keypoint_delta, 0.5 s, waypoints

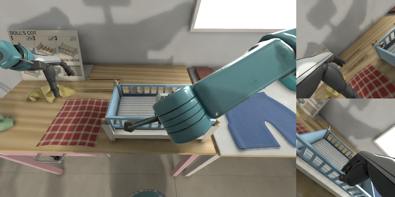R 42 344 214, 0 100 3, 7 -3 100, 2, tips 15 35 124, 21 52 125, 4 54 125. L -320 294 340, 0 100 1, 1 1 -100, 96, tips 15 12 123, 21 -106 124, 4 -107 126. Base. Head 0 49. Camera 1299, 0 75 66, 100 0 0

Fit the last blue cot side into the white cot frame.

R499520499500500505499500496t503528488i499481491m501492496 L500500500t500500501i500500500m500500500 B500500500
